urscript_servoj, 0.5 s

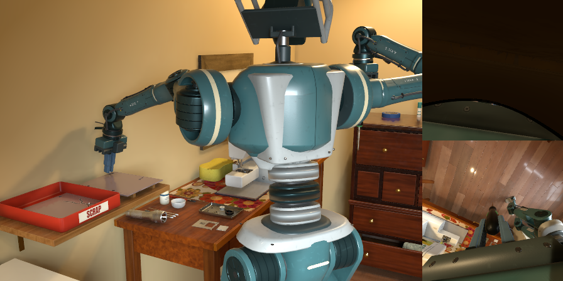R joints 79 111 -45 124 -66 115 -57, 212 -450 1205, 0 0 -100, -97 24 0, 25. L joints 97 -20 120 62 -109 -57 -6, 622 320 968, 18 11 -98, 52 -85 0, 6. Torso joints 470. Base. Camera -865 632 1382, 88 -42 -21, -44 -90 -2
servoj([1.3717, 1.9444, -0.7889, 2.1635, -1.1478, 2.0141, -0.9881]) # right
rq_move(196) # right
servoj([1.6933, -0.3426, 2.0949, 1.0837, -1.8942, -0.9946, -0.1096]) # left
rq_move(242) # left
set_torso([0.470])
set_base([0.000, 0.000, 0.0000])

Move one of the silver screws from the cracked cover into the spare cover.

servoj([1.3722, 1.9453, -0.7888, 2.1631, -1.1475, 2.0145, -0.9891]) # right
rq_move(254) # right
servoj([1.7072, -0.3629, 2.0986, 1.1251, -1.8841, -0.9904, -0.1293]) # left
rq_move(255) # left
